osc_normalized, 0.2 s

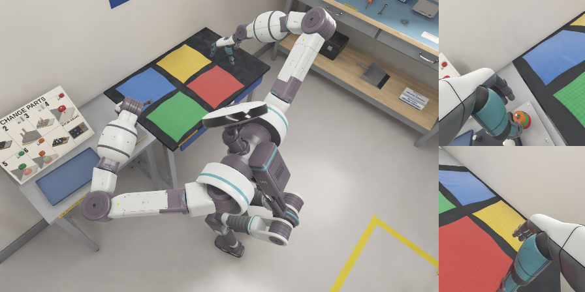R 544 -630 959, 0 0 -100, 100 0 0, 119, tips 21 -14 152, 30 130 154, 6 130 155. L 740 27 924, 0 -1 -100, -97 24 0, 55, tips 22 -20 154, 30 -96 155, 6 -96 154. Base. Camera -53 646 2158, 21 -50 -84, -87 -48 7

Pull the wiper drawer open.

[0.000, 0.000, 0.000, 0.000, 0.000, 0.000, -1.00, 0.000, 0.000, 0.000, 0.000, 0.000, 0.000, 0.000, 0.000, 0.000, -0.001, -0.001, 0.144, 0.000, 0.000, 0.000, 0.06, 0.000, 0.000, 0.000, 0.000, 0.000, 0.000, 0.000, 0.000, 0.000, 0.000, 0.000, 0.000]
